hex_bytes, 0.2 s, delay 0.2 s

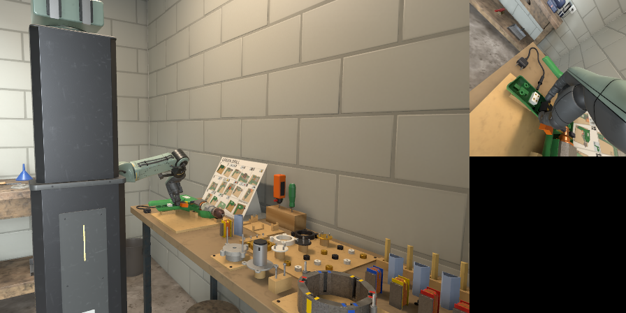R -289 366 1580, 17 98 13, -51 -3 86, 17, tips 19 31 148, 20 82 150, 8 52 87, -13 48 79. Base. Camera 431, 0 9 100, 100 -1 0

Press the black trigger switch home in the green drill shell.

7EB7F17E18008377CBDAE800800800800800800800800800800800800800800800
